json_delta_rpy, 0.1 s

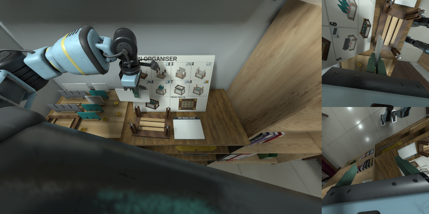R 290 -320 359, 0 0 -100, 0 100 0, 110. L 443 209 182, -1 1 -100, -98 -20 1, 4. Base. Head 15 53. Camera 141 19 542, 58 15 -80, 26 -97 0

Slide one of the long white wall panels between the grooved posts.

{"left": {"position": {"x": 1.5, "y": -21.0, "z": -0.2}, "rotation": {"roll": -0.2, "pitch": 0.0, "yaw": -0.2}, "grip": 0.00}}
